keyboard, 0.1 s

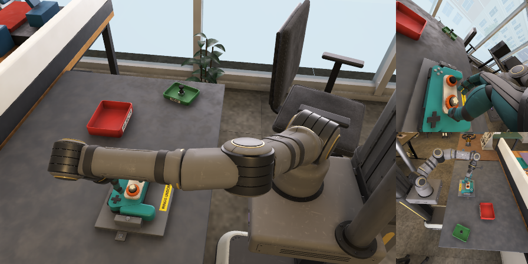R -157 599 434, 0 100 1, 72 -1 70, 40, tips 13 13 105, 20 65 106, 6 65 105. Base. Camera 1560, 1 70 72, 100 -1 0

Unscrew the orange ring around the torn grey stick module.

> f5 x1 thumb 0 2 0 index 0 -2 0 middle 0 -1 0
